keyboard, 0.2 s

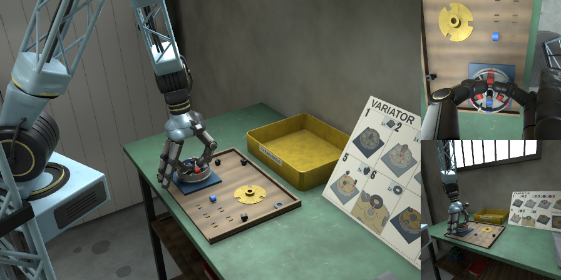R -103 695 1106, 14 98 -16, -88 5 -47, 7, tips 0 -17 158, 30 109 170, 0 12 160, -30 100 174. Camera 759, -4 48 88, 100 9 0

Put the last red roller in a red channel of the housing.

> a1 f1 s1 x6
